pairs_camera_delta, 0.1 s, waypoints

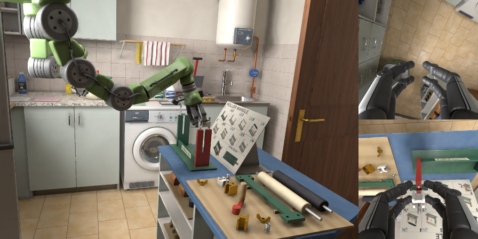R 87 11 1269, 28 91 30, -29 -22 93, 22, tips 18 -18 146, 18 19 147, -18 20 147, -18 -20 147. L -614 -160 1764, -6 97 23, 79 -10 60, 16, tips 18 16 147, 18 -16 147, -18 -16 147, -18 16 147. Base. Camera 524, 6 -97 -23

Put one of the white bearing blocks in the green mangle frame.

R: position x=-1 y=+22 z=+6 rotation rx=+0.0 ry=-0.1 rz=+0.3 grip=+1 thumb thumb_x=+0 thumb_y=-1 thumb_z=+0 index index_x=+0 index_y=+0 index_z=+0 middle middle_x=+0 middle_y=-13 middle_z=-4 ring ring_x=+0 ring_y=+15 ring_z=-5 | L: position x=+0 y=+0 z=+0 rotation rx=-0.3 ry=+0.3 rz=-0.1 thumb thumb_x=+0 thumb_y=+1 thumb_z=-1 index index_x=+0 index_y=+0 index_z=+0 middle middle_x=+0 middle_y=+0 middle_z=+0 ring ring_x=+0 ring_y=+0 ring_z=+0
